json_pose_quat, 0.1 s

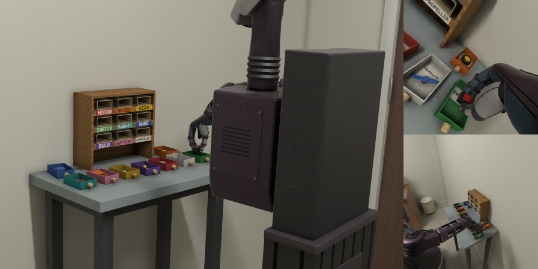R 537 -419 892, 0 0 -100, 100 -6 0, 13, tips 13 26 104, 20 52 105, 5 52 105, -9 35 47, -18 36 43. Base. Camera -572 975 1297, 61 -77 -20, -78 -63 5
{"arm": {"position": [0.537, -0.419, 0.892], "rotation": [0.001, -0.728, -0.685, -0.001], "gripper": 0.013, "thumb": [0.013, 0.026, 0.104], "index": [0.020, 0.052, 0.105], "middle": [0.005, 0.052, 0.105], "ring": [-0.009, 0.035, 0.047], "little": [-0.018, 0.036, 0.043]}, "base": [0.000, 0.000, 0.000]}

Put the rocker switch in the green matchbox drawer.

{"arm": {"position": [0.535, -0.419, 0.879], "rotation": [0.001, -0.731, -0.682, -0.001], "gripper": 0.000, "thumb": [0.014, 0.038, 0.101], "index": [0.019, 0.046, 0.103], "middle": [0.005, 0.046, 0.102]}}
